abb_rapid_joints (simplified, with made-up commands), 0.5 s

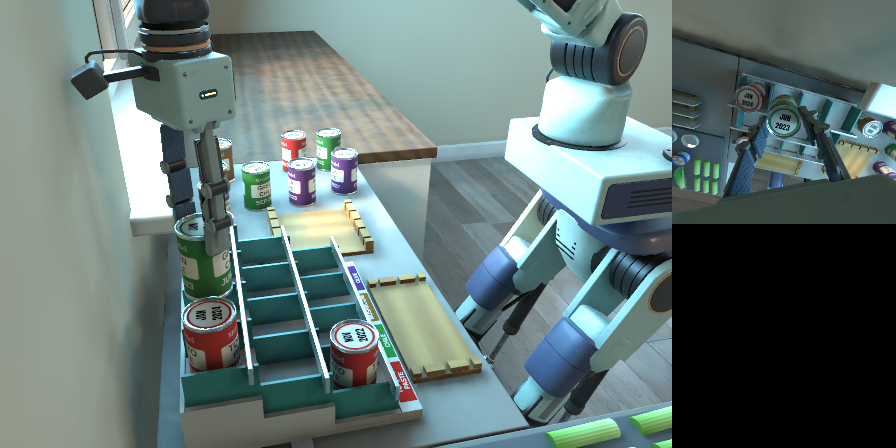R joints -26 55 -15 43 13 82 -15, 654 230 1001, 0 1 -100, 50 -87 -1, 53. Torso joints 342. Base. Camera 635 792 1299, -20 -85 -48, -97 23 0
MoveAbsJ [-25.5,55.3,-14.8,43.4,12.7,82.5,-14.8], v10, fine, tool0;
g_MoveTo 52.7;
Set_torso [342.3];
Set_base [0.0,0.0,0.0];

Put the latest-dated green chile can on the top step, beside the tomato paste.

MoveAbsJ [-25.6,55.5,-14.7,45.0,12.7,80.7,-15.0], v20, fine, tool0;
g_MoveTo 40.0;
Set_base [0.0,-0.1,0.0];
